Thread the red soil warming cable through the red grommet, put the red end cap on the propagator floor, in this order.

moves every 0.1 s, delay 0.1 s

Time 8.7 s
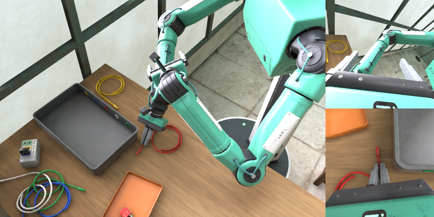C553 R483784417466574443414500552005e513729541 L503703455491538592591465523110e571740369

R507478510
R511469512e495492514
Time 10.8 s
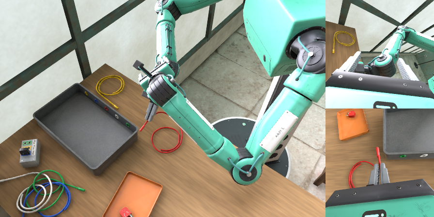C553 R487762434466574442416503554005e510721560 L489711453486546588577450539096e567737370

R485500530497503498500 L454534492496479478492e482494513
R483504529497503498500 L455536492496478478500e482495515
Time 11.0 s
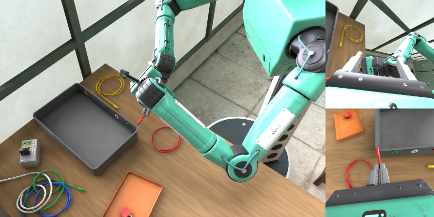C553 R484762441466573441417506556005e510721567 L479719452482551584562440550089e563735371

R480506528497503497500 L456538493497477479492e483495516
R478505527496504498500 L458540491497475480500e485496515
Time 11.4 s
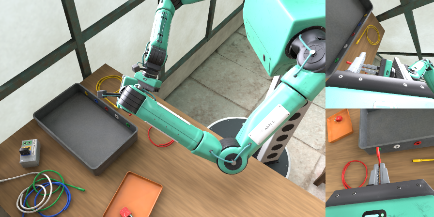C553 R476764453466572439420512559005e513719578 L460735449474562574521429568073e557734377

R479508528497503498500e507498519 L464541492499473482493
R479508528497503498500 L467543493500472484500
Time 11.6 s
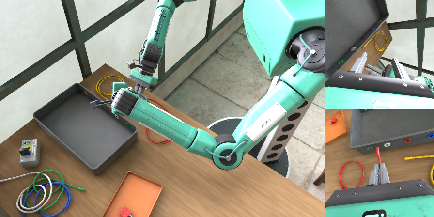C553 R471767459465571439422514561005e515718583 L452744447470568567498429570065e553733381

R479508527497503498500 L468544493500472485492
R479508527497504498500 L470545493500471485500
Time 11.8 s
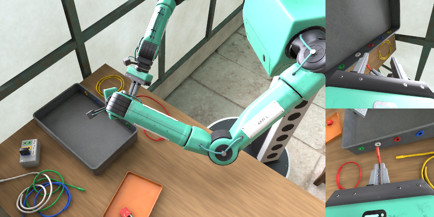C553 R466768465465570438424517562005e517718587 L445753446466572561475431568058e551733385

R481507525498503498500 L474542494501473487500
R488504516499502499500 L485527496500482492500
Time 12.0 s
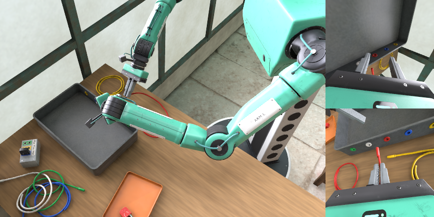C553 R462770471464569437426520564005e518717590 L438763444463576553454435561050e548732390

R496500506
L501499499
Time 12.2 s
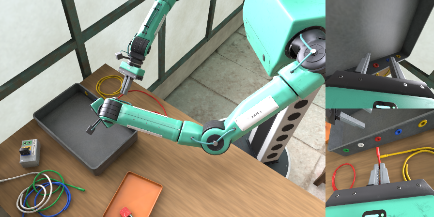C553 R458772475464569437427521565005e518716592 L434770444461578548442438553050e547732394

hold
hold
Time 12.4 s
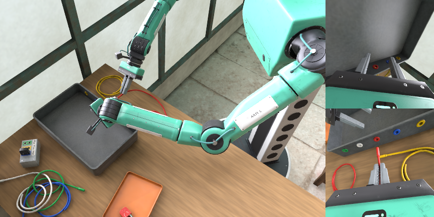C553 R458772475464569437427521565005e519716592 L434770443460579547441439553050e547732394

hold
R501500499
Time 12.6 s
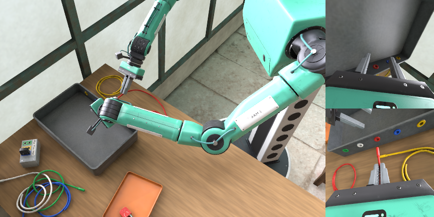C553 R458772475464569437427521565005e519716592 L434770443460579547441439553050e547732394

L501498500
hold
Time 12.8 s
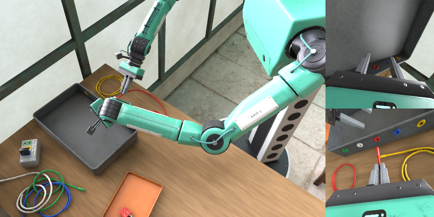C553 R458772475464569437427521565005e518716592 L434770443460579547441439553050e547732394

R502499499 L502498500
hold
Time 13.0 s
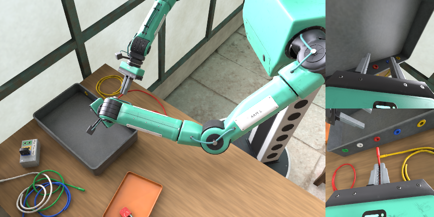C553 R458772475464569437427521565005e518716592 L434770443460579547441439553050e546732394

hold
hold
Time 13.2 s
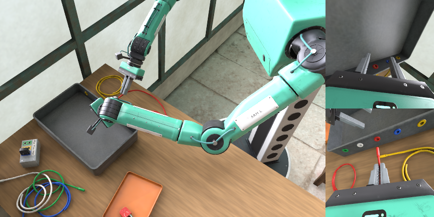C553 R458772475464569437427521565005e518716592 L434770444460579547441439553050e547732394

R498500496 L503504506500500500491
R495502493 L505509513500500500483
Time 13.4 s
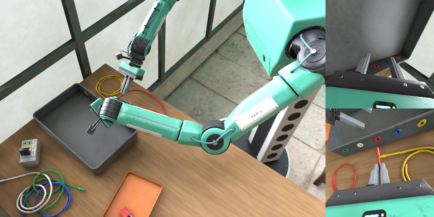C553 R458772475464569437427521565005e518716592 L434770444460579547441439553050e547732394

R494502491 L506512517
R493502492 L506511516501500501491
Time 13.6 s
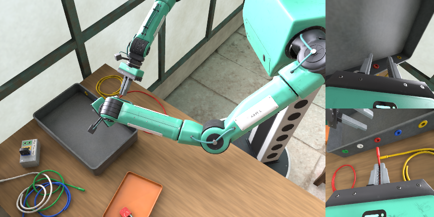C553 R457772473464569437427521565005e518716590 L435772446460579547441439553033e547733395

R494502491 L506511515
R494502492 L506510514500500500500
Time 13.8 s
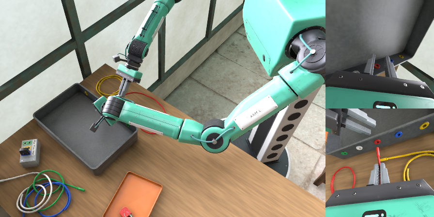C553 R456773472464569437427521565005e517717588 L436774450460578547441438553024e548735397

R497501495 L504506509
hold
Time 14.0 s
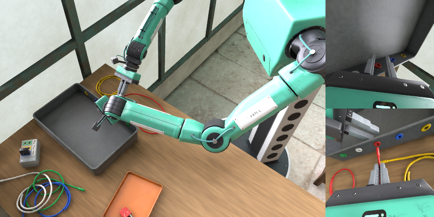C553 R454774470464569437427521565005e516717586 L437777453460578548441438552024e548736398

L501499500
hold
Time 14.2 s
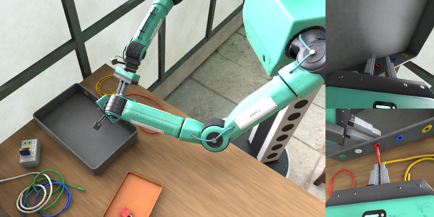C553 R454774470464569437427521565005e516717586 L437778454460579547441438553024e548736399

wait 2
R501499499500499500500 L502499499
L502498498
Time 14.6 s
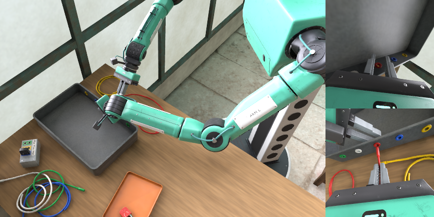C553 R454774470464569437427521565005e516717586 L437778454460579547441438553024e548736399

hold
hold
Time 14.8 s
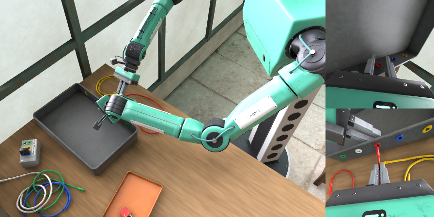C553 R453774469464569437426521564005e515717586 L437778454460579547441438553024e548736399

hold
R501499499
R499499498
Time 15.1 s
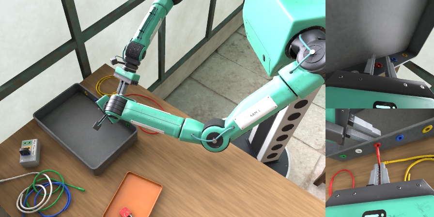C553 R454774469464569437426521564005e515717586 L437777453460579547441438553024e548736398

R497500496
R497500495
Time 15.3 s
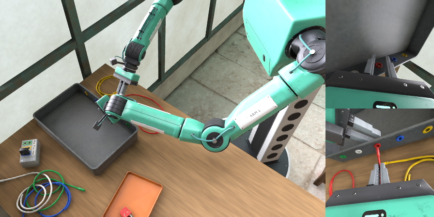C553 R453774469464569437426521564005e515717585 L437777453460579547441438553024e548736398

R497499495
R498498495
